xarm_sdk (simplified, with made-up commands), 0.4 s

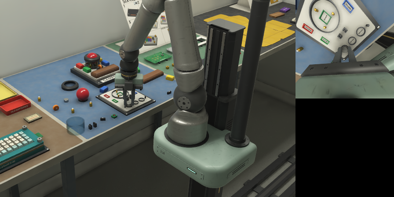R 56 -298 31, 0 0 -100, -71 70 0, 19. Base. Camera 1028 763 883, -62 -61 -50, -71 70 3
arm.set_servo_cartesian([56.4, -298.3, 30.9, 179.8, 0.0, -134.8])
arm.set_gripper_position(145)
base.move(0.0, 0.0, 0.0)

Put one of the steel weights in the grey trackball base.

arm.set_servo_cartesian([56.3, -298.3, 27.9, 179.9, -0.1, -134.6])
arm.set_gripper_position(108)
base.move(-0.2, 0.0, 0.0)
